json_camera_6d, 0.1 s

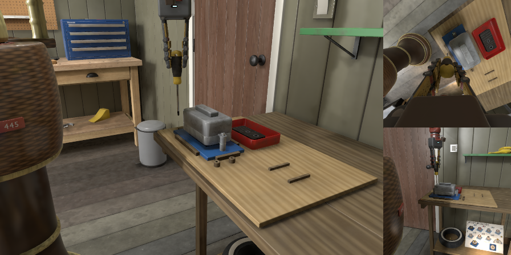R -45 -202 837, 1 94 34, 100 1 -6, 31. Base. Camera 377, 0 -94 -34
{"arm": {"position": [-0.045, -0.202, 0.837], "rotation": [0.056, -0.337, 0.940, 0.998, 0.009, -0.056], "gripper": 0.031}, "base": [0.000, 0.000, 0.000]}

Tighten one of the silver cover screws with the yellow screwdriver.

{"arm": {"position": [-0.050, -0.234, 0.879], "rotation": [-0.387, -0.316, 0.866, 0.922, -0.137, 0.362], "gripper": 0.022}, "base": [0.000, 0.000, 0.000]}
